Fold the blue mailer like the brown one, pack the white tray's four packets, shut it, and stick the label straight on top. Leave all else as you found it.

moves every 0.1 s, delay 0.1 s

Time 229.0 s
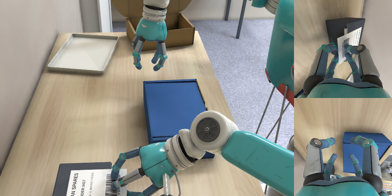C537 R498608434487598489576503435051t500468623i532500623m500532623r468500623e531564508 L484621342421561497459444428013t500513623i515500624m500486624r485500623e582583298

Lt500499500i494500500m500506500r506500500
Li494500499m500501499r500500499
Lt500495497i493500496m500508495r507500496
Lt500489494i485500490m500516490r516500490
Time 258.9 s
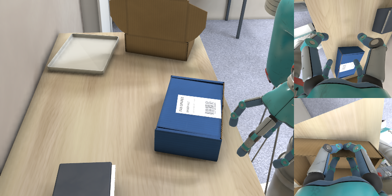C537 R525627534500600500551500414010t500489623i510500623m500512623r489500623e590557562 L548599349463593501432473431089t500551624i551500623m500449623r448500624e601564286

Ri515500501m500514500r486500501
Rt500491500i511500501m500509500r490500501
Rt500498501i504500501r496500501
R500494500
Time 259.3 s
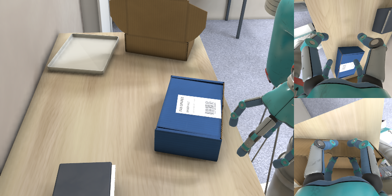C537 R525627534500600500551500414036t500475623i524500623m500525623r476500623e590557562 L548599349463593501432473431089t500551624i551500623m500449623r448500624e601564286

R500484500
R500474500
R501467500
R504465500t500493500i507500500m500507500r493500500
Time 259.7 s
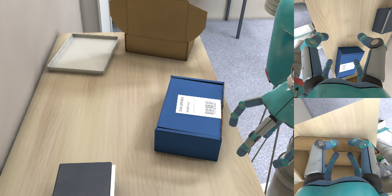C537 R524619534500600500552500414036t500475623i525500623m500525623r475500623e591556562 L548599349463593501432473431089t500551624i551500623m500449623r448500624e601564286

R511466500t500485500i515500500m500515500r485500500
R522470501t500478500i522500500m500522501r478500500e520501503
R535476502t500479500i522500500m500522500r478500500
R544481502m500515500
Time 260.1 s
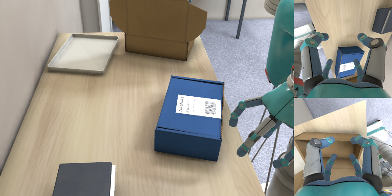C537 R534605534499600500551500414076t500455624i544500624m500544624r456500624e601556563 L548599349463593501432473431089t500551624i551500623m500449623r448500624e601564286

R547483502
R547483502
R546482502
R539485502499500499500e536510496
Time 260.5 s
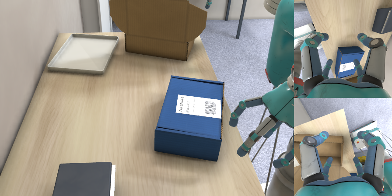C537 R554598535499600500551500414089t500448624i551500623m500551623r449500623e621557562 L548599349463593501432473431089t500551624i551500623m500449623r448500624e601564286

R521492501
hold
hold
hold
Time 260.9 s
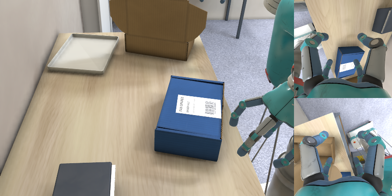C537 R559596536500600499552499414090t500448624i552500623m500551623r448500623e625559562 L548599349463593501432473431089t500551624i551500623m500449623r448500624e601564286

hold
hold
hold
hold
